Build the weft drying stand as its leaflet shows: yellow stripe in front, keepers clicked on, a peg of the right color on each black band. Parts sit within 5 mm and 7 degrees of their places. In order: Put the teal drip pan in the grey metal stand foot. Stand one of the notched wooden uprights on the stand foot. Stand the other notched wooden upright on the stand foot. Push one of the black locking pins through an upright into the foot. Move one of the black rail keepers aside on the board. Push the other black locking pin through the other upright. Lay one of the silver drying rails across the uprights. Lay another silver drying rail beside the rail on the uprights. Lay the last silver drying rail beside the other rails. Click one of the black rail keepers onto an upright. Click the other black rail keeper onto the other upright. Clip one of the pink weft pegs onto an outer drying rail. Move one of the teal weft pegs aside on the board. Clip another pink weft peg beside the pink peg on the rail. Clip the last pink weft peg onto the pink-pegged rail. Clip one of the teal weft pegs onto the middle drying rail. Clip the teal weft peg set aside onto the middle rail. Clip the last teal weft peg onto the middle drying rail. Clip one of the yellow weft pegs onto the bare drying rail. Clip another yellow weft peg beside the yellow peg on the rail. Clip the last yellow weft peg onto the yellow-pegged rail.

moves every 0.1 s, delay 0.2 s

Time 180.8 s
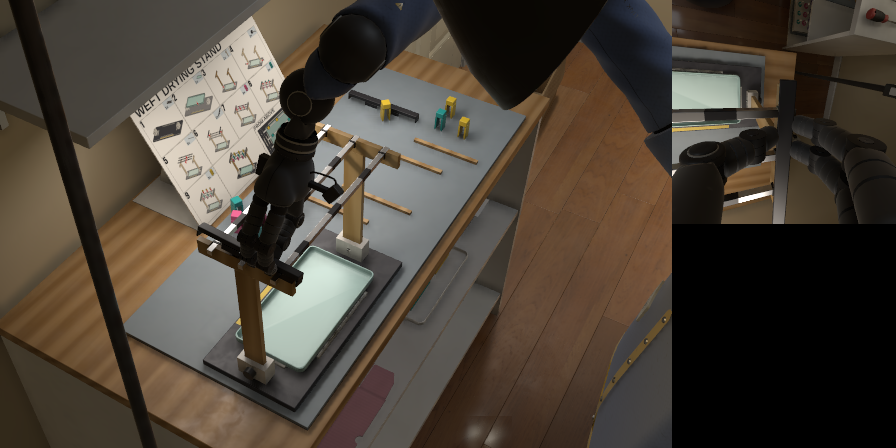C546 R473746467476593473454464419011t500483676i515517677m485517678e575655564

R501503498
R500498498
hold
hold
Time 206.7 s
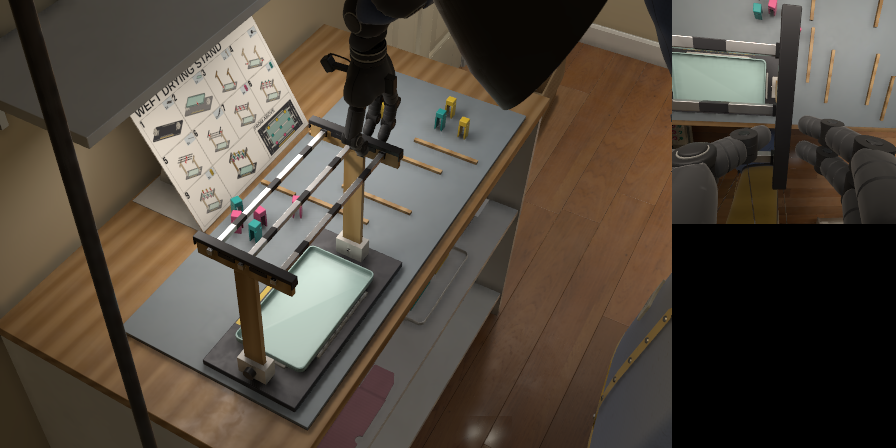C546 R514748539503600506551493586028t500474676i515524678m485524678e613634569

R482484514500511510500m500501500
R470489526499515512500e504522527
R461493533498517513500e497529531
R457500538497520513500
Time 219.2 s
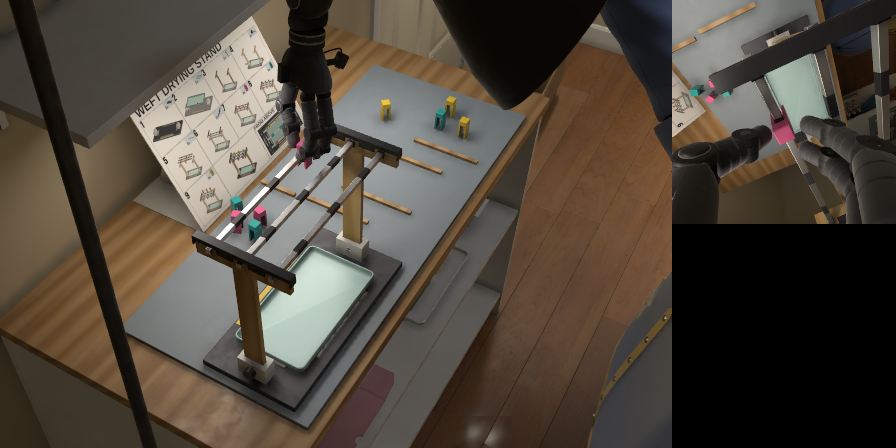C546 R484748535492597476553484417030t500475677i515526678m485529678e598660586

hold
hold
hold
hold
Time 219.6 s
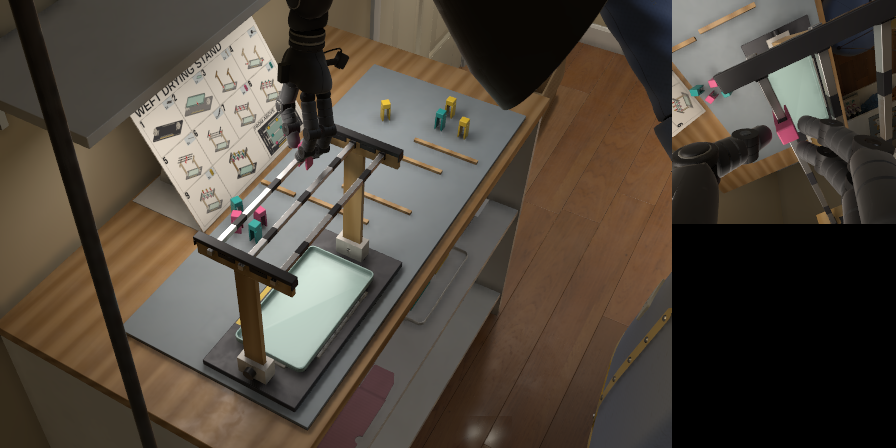C546 R484748535492597476553484417026t500475677i515524678m485524678e598660586

R501498498
hold
hold
hold
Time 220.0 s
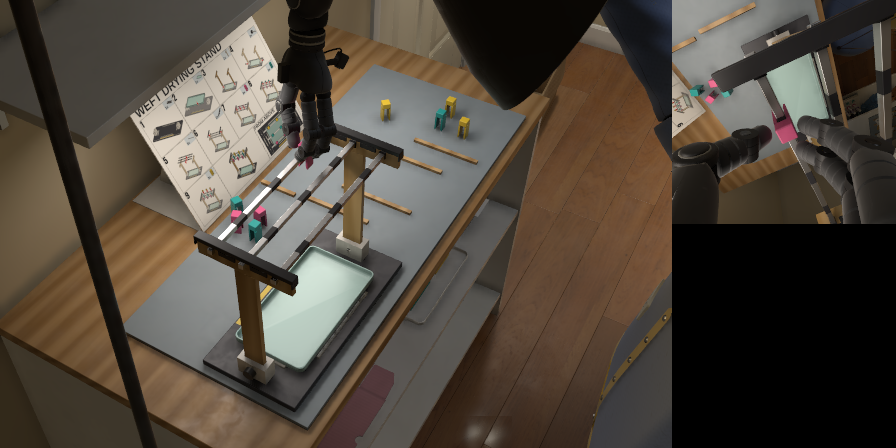C546 R484748535492597476553484417026t500475677i515524678m485524678e598660586

hold
R500488498
R500479499500501500500
R499480501500507501500
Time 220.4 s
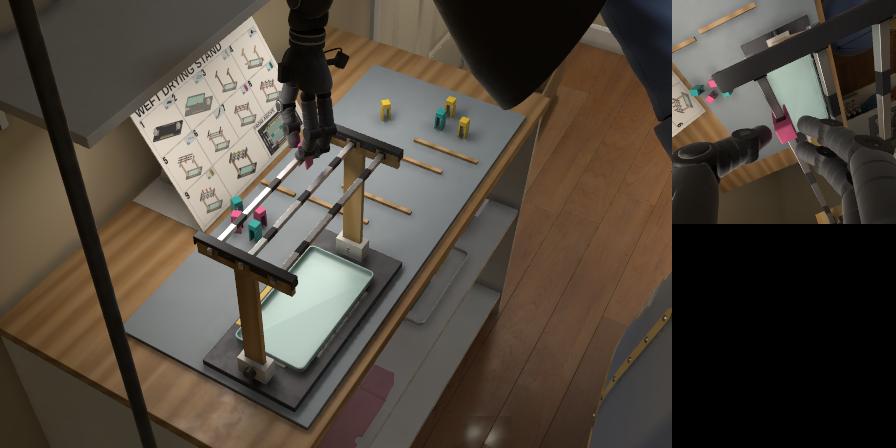C546 R484747535492597476553483417026t500475677i515524678m485524678e598659586

R498487505500513501500
R495491512500517500500
R493493516500520500500
R491495517500523501500e505506507
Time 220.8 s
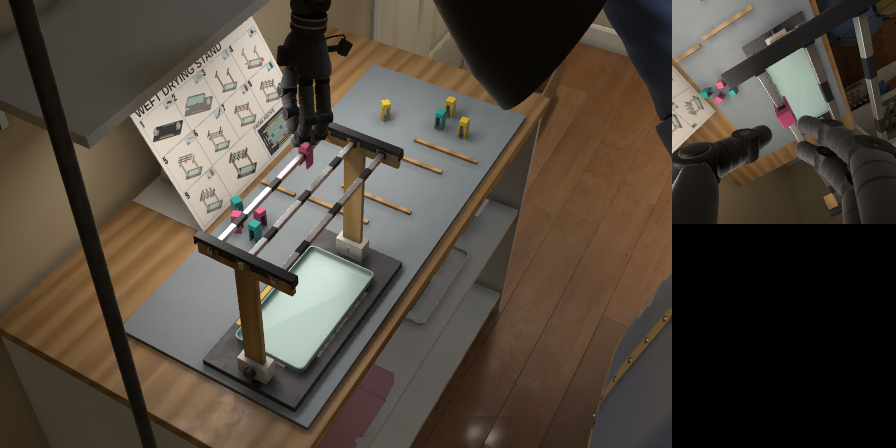C546 R483741537488597477542484411026t500475677i515524678m485524678e600658586

R490496518500524501500
R489498518500526501500
R488501517500528501500
R487506516501528502500
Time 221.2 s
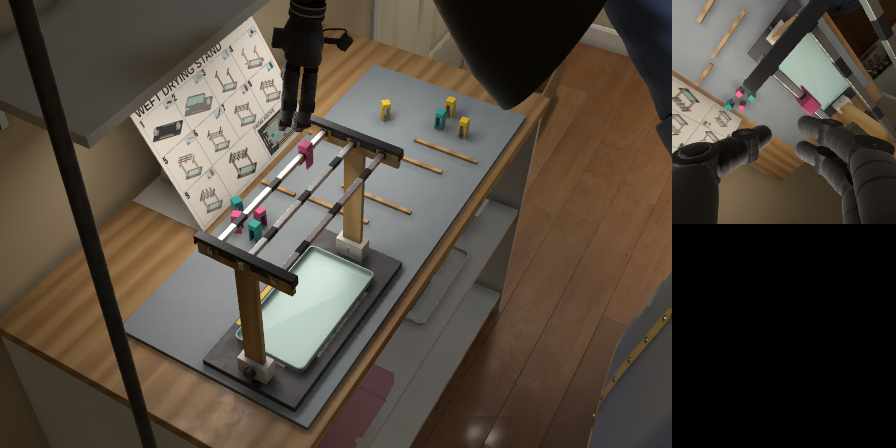C546 R478739547480596482505483402026t500475677i515524678m485524678e602661589

R487510516501529502500e496509505
R486516515500529502500e493510504
R484521514500529502500
R483530514501529502500
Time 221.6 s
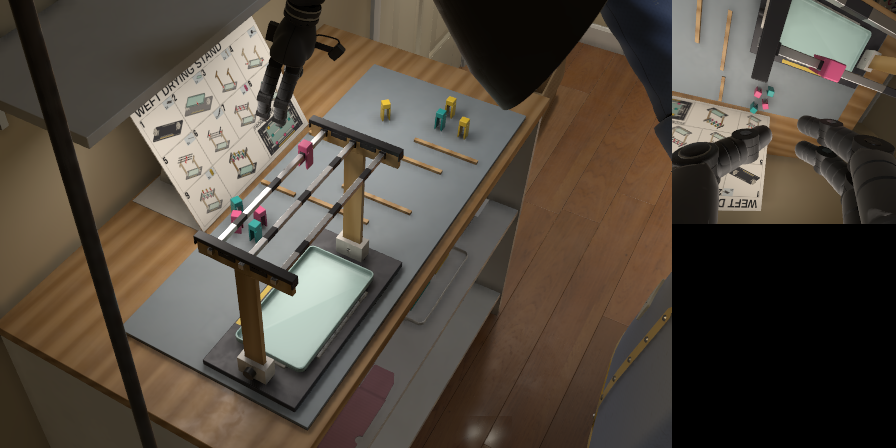C546 R472744554473596492464482408026t500475677i515524678m485524678e600665591

R481537514501529502500
R479546514500528502500e477524501
R478552514500527502500e474527499
R479556514501524502500e472531499
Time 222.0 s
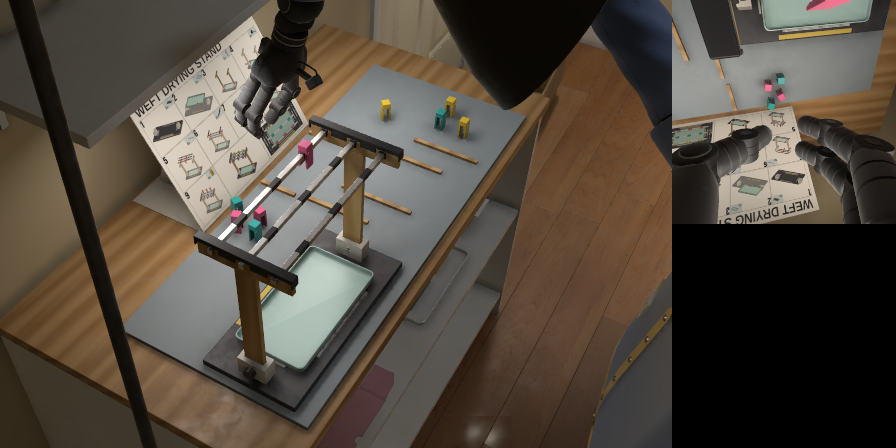C546 R465757561470595503433481428026t500475677i515524678m485524678e595670592

R480557513501521503500e473533500
R480558513501519503500e473534499
R481558513500517502500e473536498
R483556511500515502500e474537497
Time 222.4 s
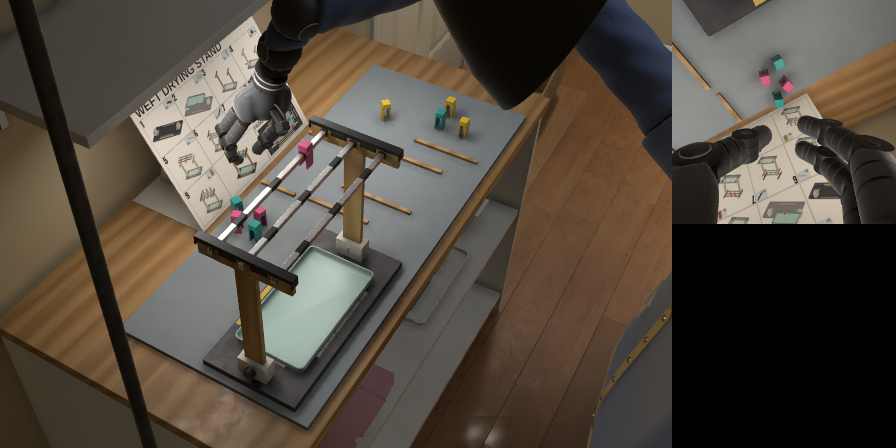C546 R455781568471595513413479455026t500475677i515524678m485524678e583682591

R486551508499513501500e477534496
R491540505499510500500e481528496
R495528502499507499500e486521496
R499513499
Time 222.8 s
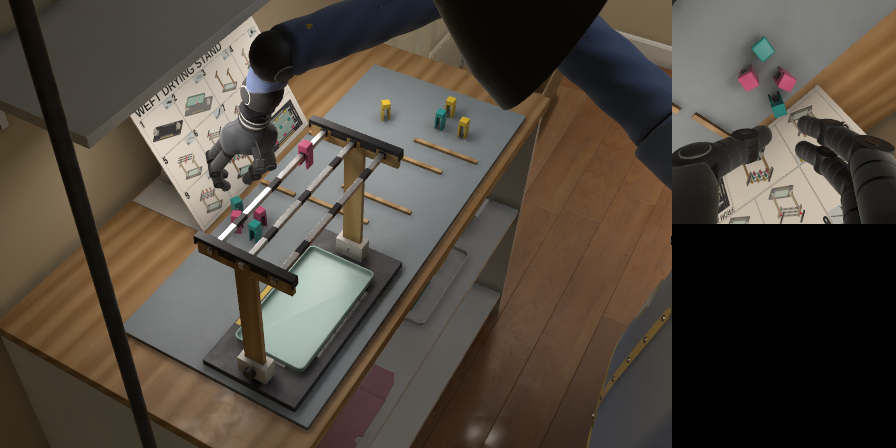C546 R448806573474595517405478477026t500475677i515524678m485524678e571698589

R501504498
hold
hold
hold
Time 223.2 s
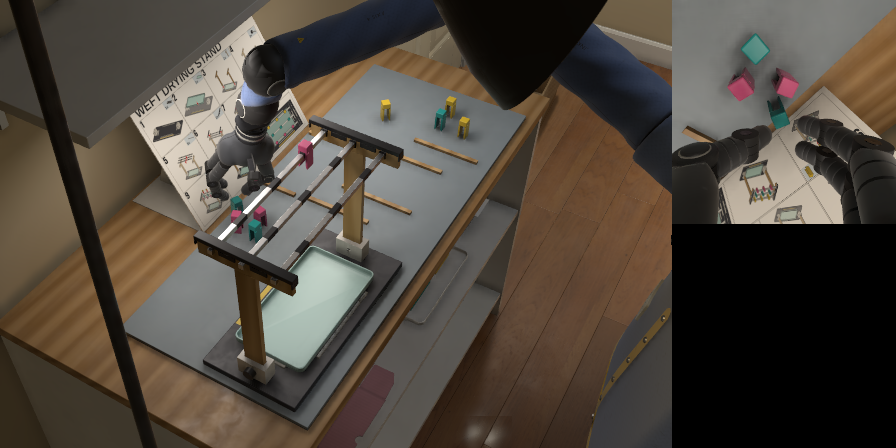C546 R448810573475595518404479480026t500475677i515524678m485524678e569700588

hold
hold
R501506499500504501500
R501514499500507501500
R501517498
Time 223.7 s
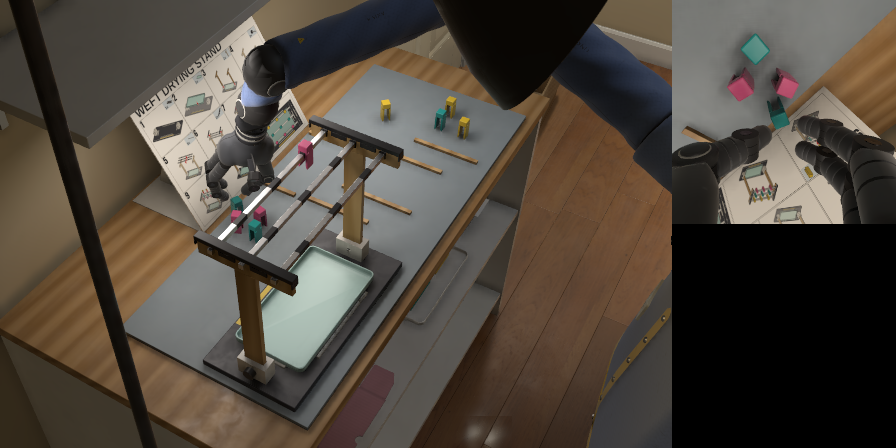C546 R448810574475595518404478480026t500475677i515524678m485524678e569700588

R501513498501502500500
R501506499
hold
hold
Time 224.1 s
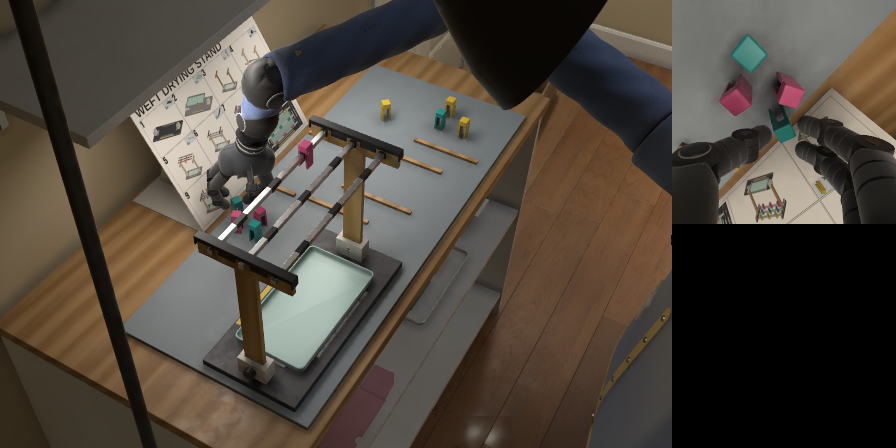C546 R448817574476595520403478486026t500475677i515524678m485524678e568704588

Rt500504500i500495500m500496500
Rt500505500m500495500
Rt500505500i500495500m500495500
Rt500505500i500495500m500495500
Rt500505500i500495500m500495500
